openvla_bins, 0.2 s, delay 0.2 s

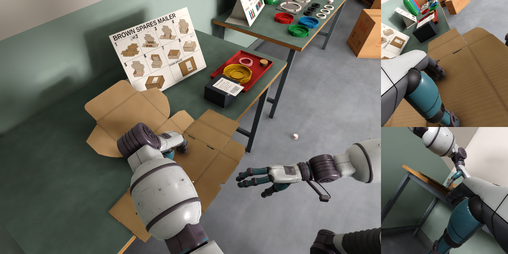R 233 225 922, -69 51 52, -73 -45 -52, 119, tips 21 -14 152, 30 130 154, 6 130 155. L -58 120 892, 4 68 74, -47 67 -58, 99, tips 21 2 153, 30 -118 155, 6 -117 155. Base. Camera 1540, 0 -68 -74

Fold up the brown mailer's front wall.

122 123 128 128 128 128 255 128 128 128 128 128 128 128 128 128 128 128 128 128 128 128 220 128 128 128 128 128 128 128 128 128 128 128 128
